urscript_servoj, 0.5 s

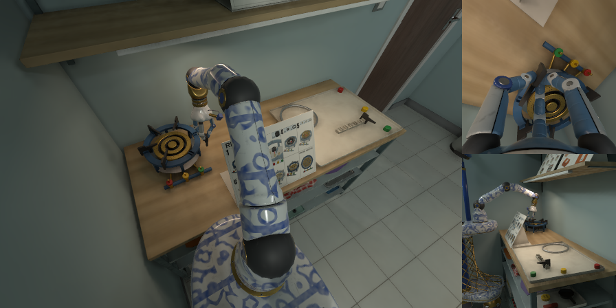R joints 18 53 20 66 -12 77 -91, 589 -50 965, -23 8 -97, -3 100 9, 3, tips 0 -13 146, 5 6 144, -6 5 145. Torso joints 583. Base. Camera 7 117 1600, 55 -28 -79, -46 -89 0
servoj([0.3076, 0.9220, 0.3557, 1.1518, -0.2177, 1.3456, -1.5910])
rq_move(250)
set_thumb([0.000, -0.013, 0.146])
set_index([0.005, 0.006, 0.144])
set_middle([-0.006, 0.005, 0.145])
set_torso([0.583])
set_base([0.000, 0.000, 0.0000])

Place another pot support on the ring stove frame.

servoj([0.2367, 0.9872, 0.4758, 1.0925, -0.2737, 1.4264, -1.9281])
rq_move(240)
set_thumb([0.000, 0.006, 0.136])
set_index([-0.013, -0.007, 0.130])
set_middle([0.013, -0.008, 0.130])
